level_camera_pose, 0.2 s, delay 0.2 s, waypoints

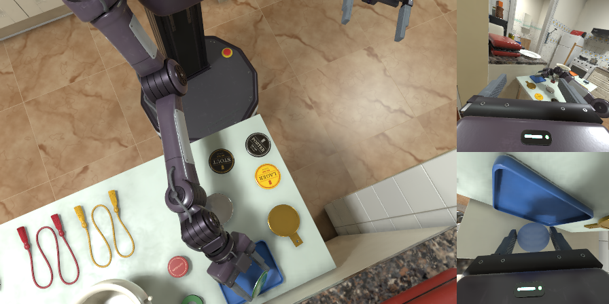R 60 901 -81, 58 59 -56, 54 24 81, 69. L 293 655 435, -22 7 -97, -96 -20 21, 110. Camera 1713, 0 97 25, 100 0 0
R515725230558559444554524581069 L573664359478507403404480521110

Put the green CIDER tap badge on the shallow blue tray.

R513730232551570450569501572066
